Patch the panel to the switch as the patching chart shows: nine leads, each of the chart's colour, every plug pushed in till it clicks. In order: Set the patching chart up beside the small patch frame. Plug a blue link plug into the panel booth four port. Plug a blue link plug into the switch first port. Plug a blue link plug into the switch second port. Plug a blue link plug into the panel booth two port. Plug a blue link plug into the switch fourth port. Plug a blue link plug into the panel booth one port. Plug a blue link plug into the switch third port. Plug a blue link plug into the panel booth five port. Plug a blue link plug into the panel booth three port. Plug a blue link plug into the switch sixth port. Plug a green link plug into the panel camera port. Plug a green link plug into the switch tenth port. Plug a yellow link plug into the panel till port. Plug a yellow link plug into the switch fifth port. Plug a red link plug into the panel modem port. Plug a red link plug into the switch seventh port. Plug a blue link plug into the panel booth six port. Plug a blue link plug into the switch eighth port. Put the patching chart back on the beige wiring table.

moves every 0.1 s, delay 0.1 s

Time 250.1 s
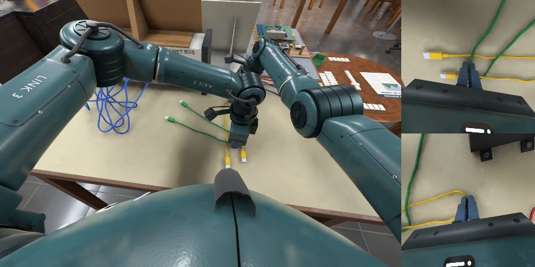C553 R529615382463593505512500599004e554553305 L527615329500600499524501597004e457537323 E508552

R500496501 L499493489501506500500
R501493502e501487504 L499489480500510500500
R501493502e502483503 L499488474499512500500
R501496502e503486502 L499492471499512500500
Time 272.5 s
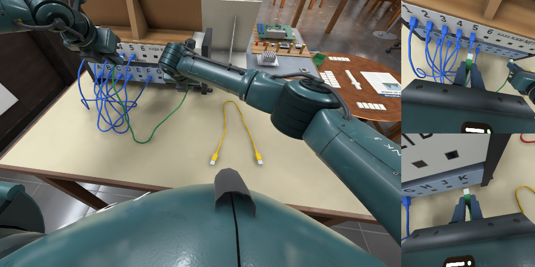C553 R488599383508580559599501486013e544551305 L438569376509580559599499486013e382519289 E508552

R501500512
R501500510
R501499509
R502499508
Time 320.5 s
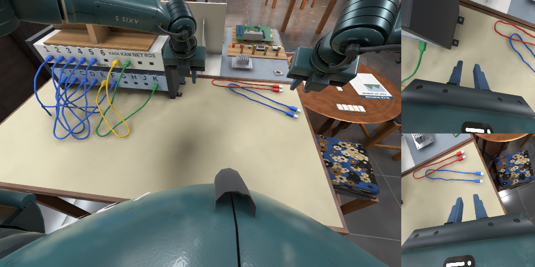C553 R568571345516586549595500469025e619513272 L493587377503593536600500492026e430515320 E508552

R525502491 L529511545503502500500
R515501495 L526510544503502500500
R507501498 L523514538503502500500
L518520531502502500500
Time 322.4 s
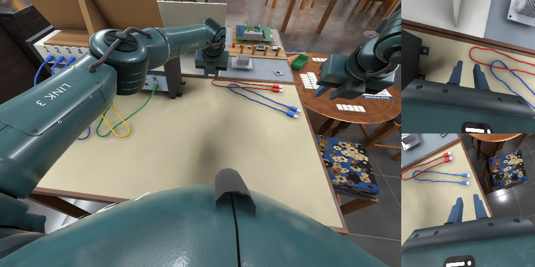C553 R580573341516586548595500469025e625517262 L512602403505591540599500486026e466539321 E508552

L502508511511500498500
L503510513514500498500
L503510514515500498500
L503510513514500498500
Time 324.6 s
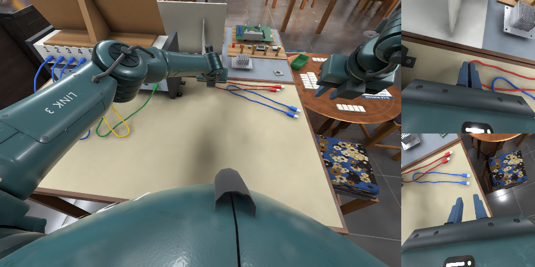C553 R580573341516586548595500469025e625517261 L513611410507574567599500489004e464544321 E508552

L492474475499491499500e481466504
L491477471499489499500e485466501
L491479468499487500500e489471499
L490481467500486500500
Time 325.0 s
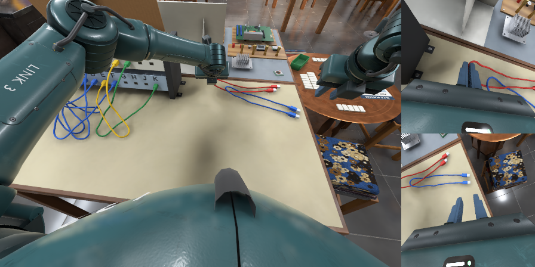C553 R580573341516586548595500469025e625517262 L510600399499574567600499502004e455530323 E508552

L491483466500486500500
L490484465499486500500
L490485464499486500500
L489487464499486500500
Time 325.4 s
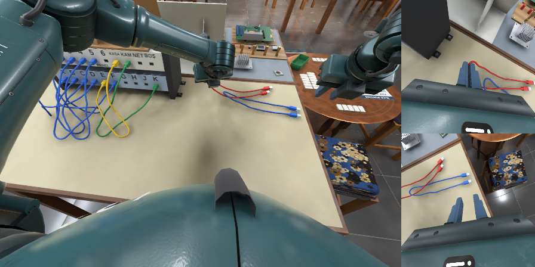C553 R580573341516586548595500469025e625517262 L506593385486574566598499522004e452520322 E508552

L489489464499486500500
L489490463499486500500
L489490463499486500500
L489492462499487500500
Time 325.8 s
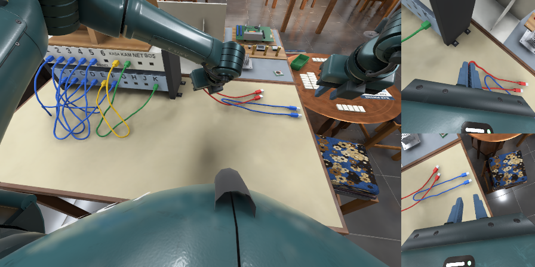C553 R580573341516586548595500469025e625517262 L502588371475574563593499538004e451514321 E508552

L489494462499487501500
L489496461499488501500
L490498461499489500500e503491496
L489500461500489500500
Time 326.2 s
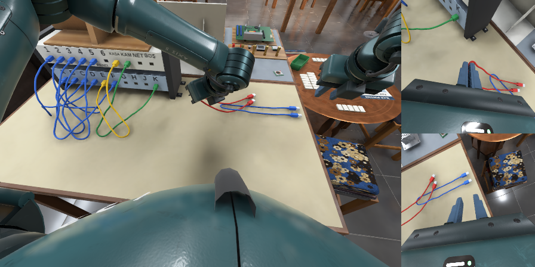C553 R580573341516586548595500469025e625517262 L496585353463574556583499555004e450510319 E508552

L489501460499489500500
L490501462499490500500e505494497
L491501465499491500500e507492496
L494500474500493500500
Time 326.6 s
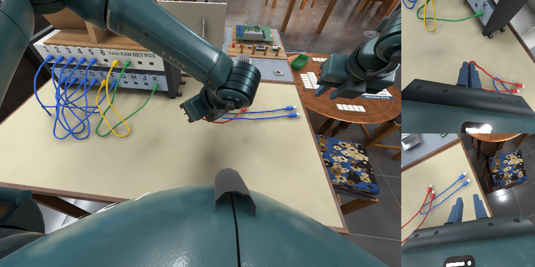C553 R580572341516586548595500469025e625516262 L492585338456574550574499567004e452506318 E508552

L496500484500496500500
L498500492
L499500497499499500500
hold
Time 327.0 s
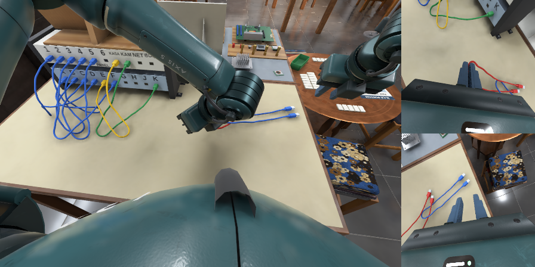C553 R580572341516586548595500469025e625516262 L490585331453574548571499571004e453505317 E508552

hold
hold
hold
L501501500
hold
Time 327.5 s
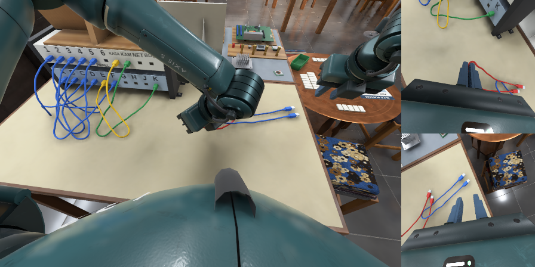C553 R580572341516586548595500469025e625516262 L490585331453575547570499571004e453505317 E508552

hold
hold
R493504501497507502500
R484508503494514503500
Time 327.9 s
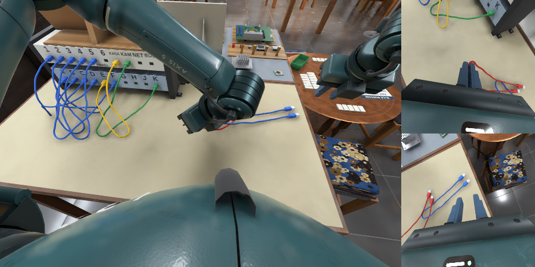C553 R580572341516586548595500469025e625516262 L490585331453575547570499571004e453505317 E508552

R475513505491521505500
R470516506489526507500
R467517506488529508500
R466517505489530509500e467501536
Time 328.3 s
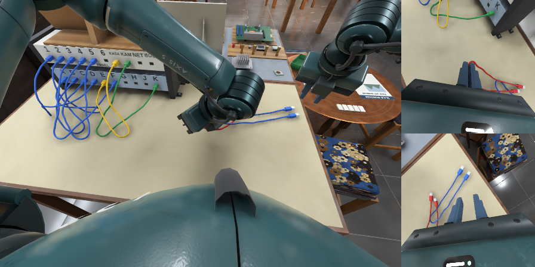C553 R573576342520592535586501448025e616514275 L490585331453575547570499571004e453505317 E508552

R466517505491529510500
R466517505492529511500
R466518505493528513500
R467518504495527513500
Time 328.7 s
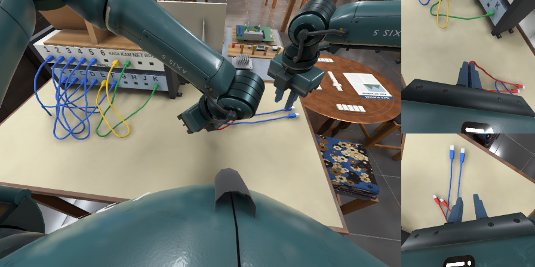C553 R556585344515598509551500414025e603517289 L490585331453575547570499571004e453505317 E508552

R473521503497523510500
R481523503498517507500
R490520502499509504500
R497514501
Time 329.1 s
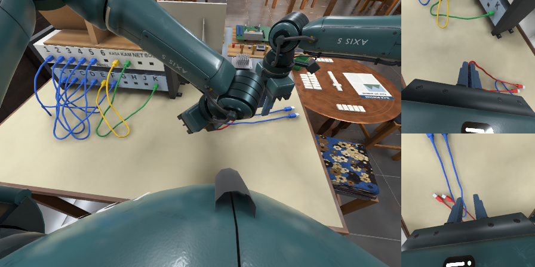C553 R545594346502600500520500402025e598524295 L490585331453575547571499571004e453505317 E508552

R500507500
hold
hold
R496507502499500505500
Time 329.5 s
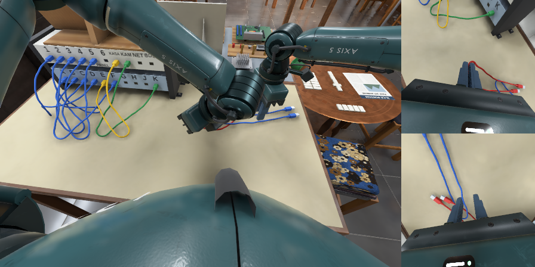C553 R544597346500600500517500402025e598526295 L490585331453575547570499571004e453505317 E508552

R491515505498500509496
R487523508498500513500
R484526510498499516496
R487527508498500514500
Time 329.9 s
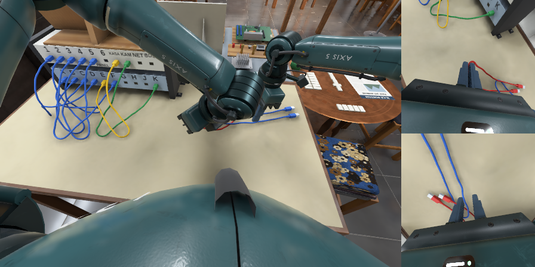C553 R541603348489599498517499402021e598531296 L490585331453575547571499571004e453505317 E508552

R490525506499500509500
R495519503500500504500
R498513501500500502500e498505501
R500506500
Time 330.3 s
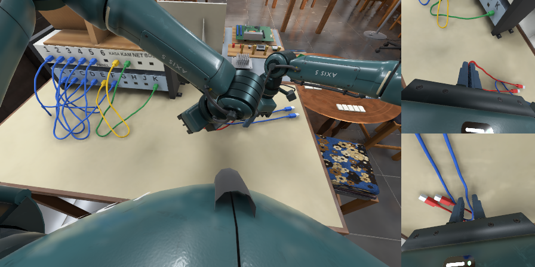C553 R536613350475597495518500402020e597540296 L490585331453575547570499571004e453505317 E508552

hold
hold
R500501500500500500480
hold
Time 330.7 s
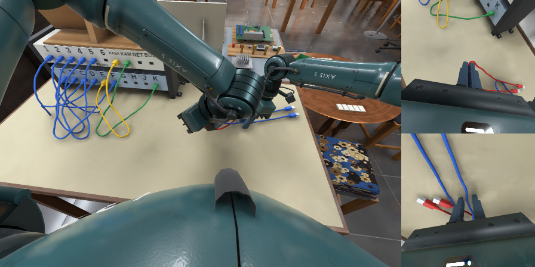C553 R536614351474596495518500402019e597540297 L490585331453575547571499571004e453505317 E508552

hold
hold
hold
hold
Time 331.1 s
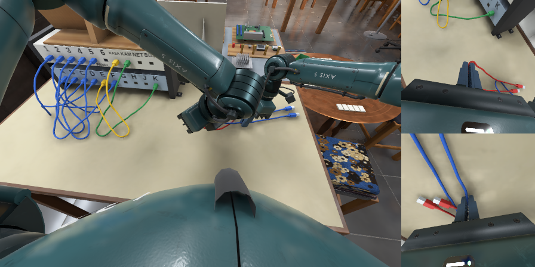C553 R536614351474596495518500402004e597540297 L490585331453575547570499571004e453505317 E508552

R500501500
hold
hold
R500497500 L499488500
R500494500 L497476499
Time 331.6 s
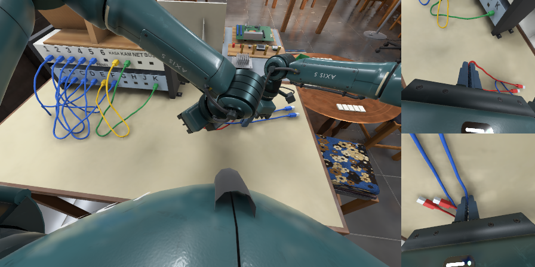C553 R536614351474596495518500402004e597540297 L490585331453575547571500571004e453505317 E508552

R500492500 L496468499
R500494500 L496467499
L496466499
R500498500 L495466498
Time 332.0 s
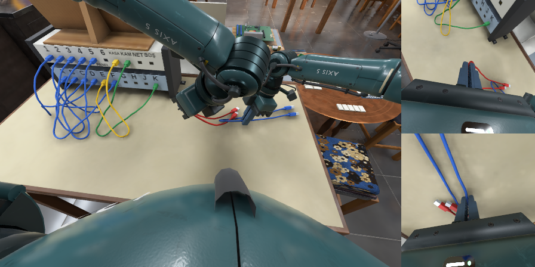C553 R536611350474596495518500402004e597539296 L489571331453575547571499571004e448499314 E508552

R500499500 L493466497e489477486
L492467496e491470480
L490468494e488473480
L489469492e485480483
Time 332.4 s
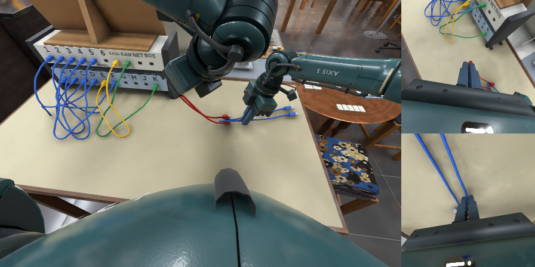C553 R536611351474596495518500402004e597539296 L486559330453575547571499571004e443489308 E508552

L489469492e487478479
L490471492e489479477
L493477494e491486483
L495486496
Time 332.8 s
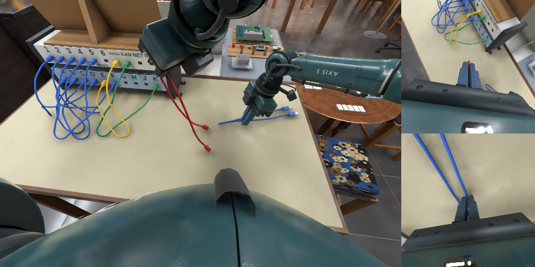C553 R536611351474596495518500402004e597539297 L481545326453575547571499571004e437480300 E508552

L497493499
hold
hold
hold
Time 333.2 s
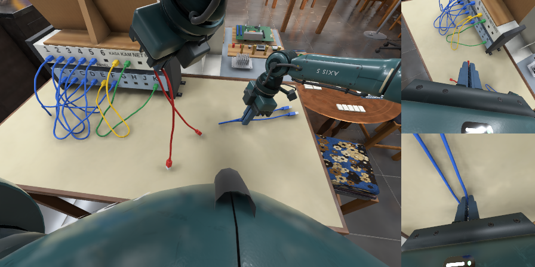C553 R536611351474596495518500402004e597539296 L480543325453575547571500571004e435478298 E508552

hold
hold
hold
hold
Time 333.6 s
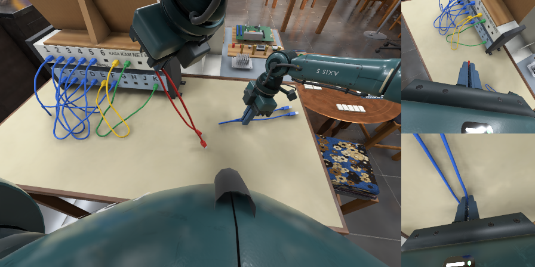C553 R536611351474596495518500402004e597539296 L480543325453575547571500571004e435478298 E508552

hold
hold
hold
hold
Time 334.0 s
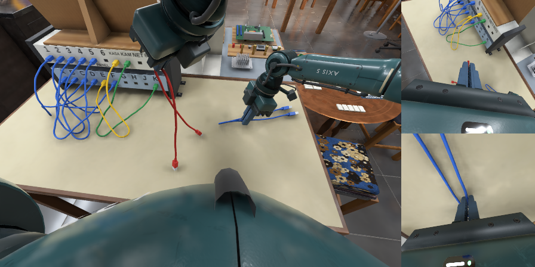C553 R536611351474596495518500402004e597539296 L480543325453575547571500571004e435478298 E508552

hold
hold
hold
hold
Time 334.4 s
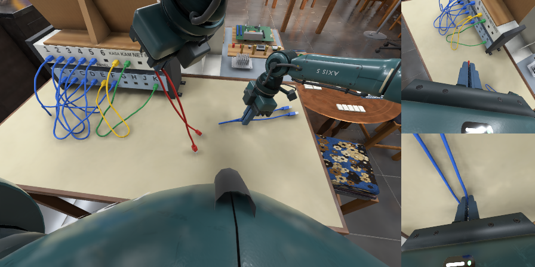C553 R536611351474596495518500402004e597539296 L480543325453575547571500571004e435478298 E508552

hold
hold
hold
hold
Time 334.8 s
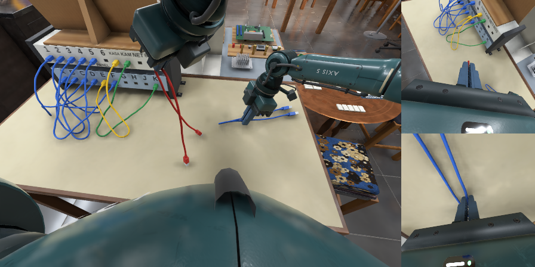C553 R536611351474596495518500402004e597539296 L480543325453575547571500571004e435478298 E508552

hold
hold
hold
hold
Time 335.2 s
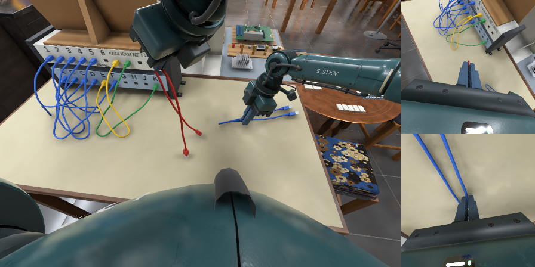C553 R536611351474596495518500402004e597539296 L480543325453575547571500571004e435478298 E508552

hold
hold
hold
hold
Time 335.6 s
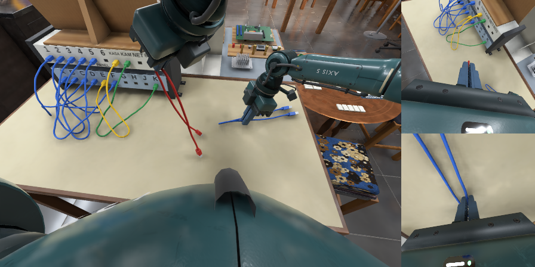C553 R536611351474596495518500402004e597539296 L480543325453575547571500571004e435478298 E508552

hold
hold
hold
hold
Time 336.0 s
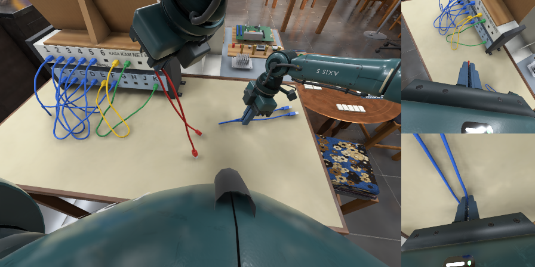C553 R536611351474596495518500402004e597539296 L480543325453575547571500571004e435478298 E508552

hold
hold
hold
hold
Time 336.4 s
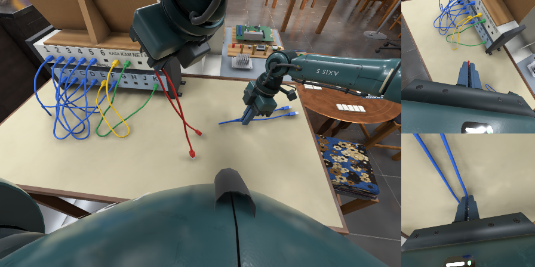C553 R536611351474596495518500402004e597539296 L480543325453575547571500571004e435478298 E508552

hold
hold
hold
hold
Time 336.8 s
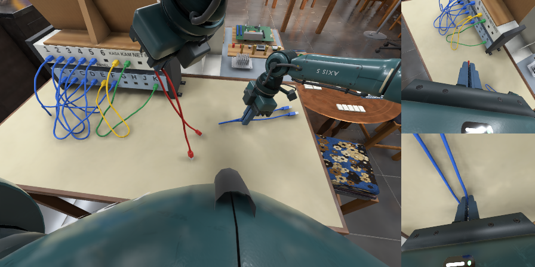C553 R536611351474596495518500402004e597539296 L480543325453575547571500571004e435478298 E508552

hold
hold
hold
hold
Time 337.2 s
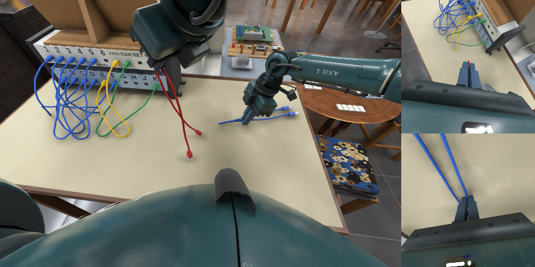C553 R536611351474596495518500402004e597539296 L480543325453575547571500571004e435478298 E508552

R501499491500495500500
R503498481500490500500
R504497474500488500500
R504496471500487500500
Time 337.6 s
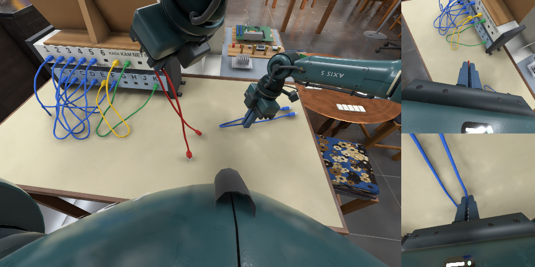C553 R537611345474596493526500404004e599538295 L480543325453575547571500571004e435478298 E508552

R504496470500486500500
R505497470499485500500 L502500501
R506498471499485500500 L509498509
R507498472499486500500 L517495518
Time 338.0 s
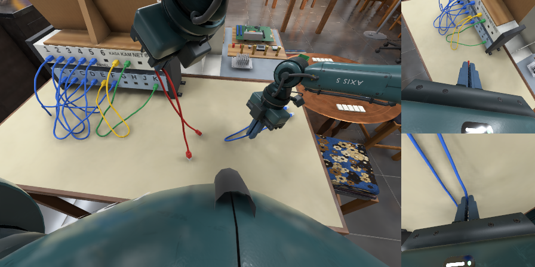C553 R539609333476597489546501411004e606537291 L481543326453575547571500571004e435478298 E508552

R510499473499486500500 L523493524
R513500474499485500500 L525492526501500500500
R515501474500485500500 L526492527
R515502475500486500500 L525493525
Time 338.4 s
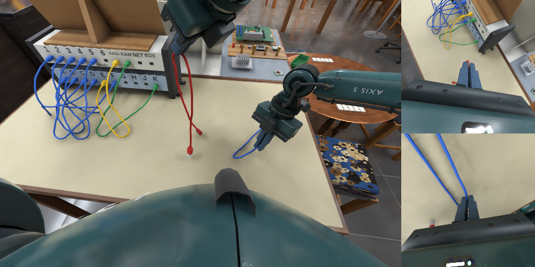C553 R544609322479596484564500423004e611536286 L491540336453575547570500571004e443480300 E508552

R516502475499486500500e514498486 L520500516
R516502476499486500500e512496486 L513507505501500500500
R516502476500486500500 L500514490
R515503476500486500500 L489518477500499500500
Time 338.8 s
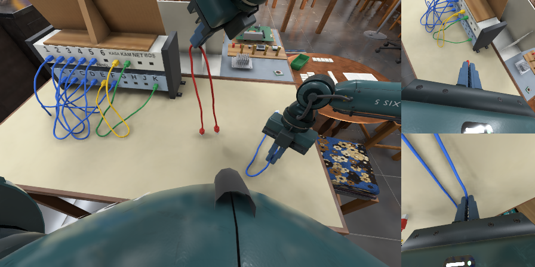C553 R550610311483597480578501437004e617536279 L498540341452574547570499571004e452483303 E508552

R515505477499486500500 L483519471e489495497
R514507479499487500500 L483519470499498500500
R510507485500491500500 L483520471
R506507491500494500516 L483521471499498500500
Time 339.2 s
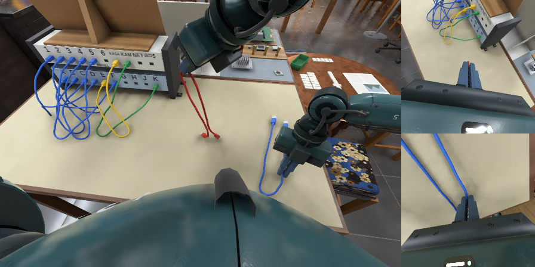C553 R557612302487596477589501454004e622536273 L491549329452574547569499572004e448482302 E508552

L482521471
R501499499 L483521471500498500500
R501487503 L483521472500497500500e499499499
R504475507501500499500 L484521472499497500500e501499499
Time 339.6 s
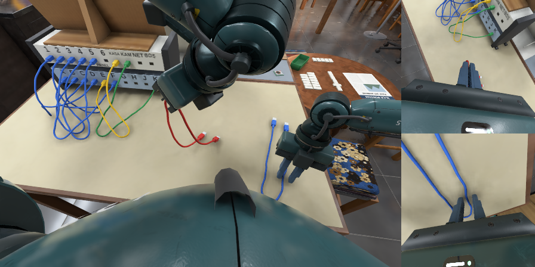C553 R558613301488596476590500457020e623537272 L484557317451574546567499574004e446482302 E508552

R512466511504500498500 L484523473499498500500
R520463514508501496505 L485525474499498500500
R528466516512501494500 L487528476499497500500
R533472516515501493500 L488529478499496500500
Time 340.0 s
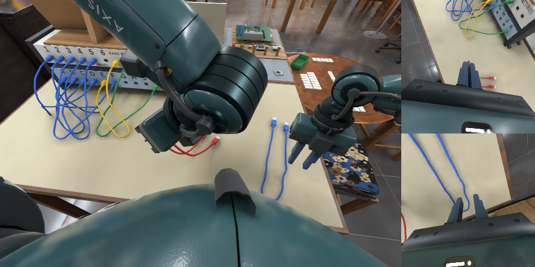C553 R564599306492599485590500456025e625531268 L477567306449574544565500576004e447482302 E508552

R536475516516501492500 L489531479500496500500
R536475516516501491500 L489532479500497500500
R536475517517501491500 L490533480500497500500e526514507
R535476516516501492500e508496473 L491533482499497499500e527517507
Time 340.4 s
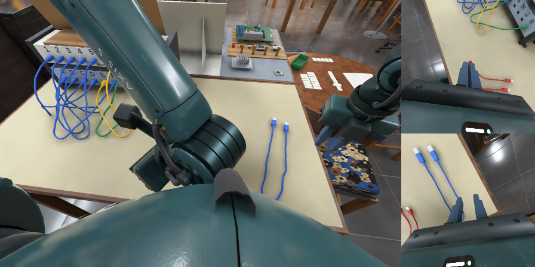C553 R577589312502600505589500455025e630528256 L473579299447574542561499579004e456488306 E508552

R531479513514501493500 L493535485499497499500e528522508
R525483511512501494500 L494536488500497500500
R518488508509501495500 L495537491500498500500e525534510
R511492505505501497500 L497537493500498500500e514543517
